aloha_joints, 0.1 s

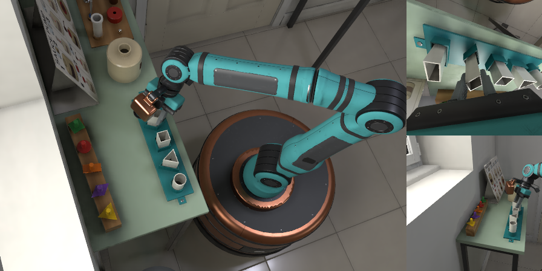R joints 61 -15 122 24 66 -77, 359 -359 78, 39 7 -92, -13 99 2, 28. Camera 823 25 1401, -37 -17 -91, -70 69 16
[1.057, -0.258, 2.136, 0.420, 1.153, -1.336, 0.26]

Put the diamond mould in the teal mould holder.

[1.056, -0.253, 2.156, 0.423, 1.129, -1.346, 0.18]
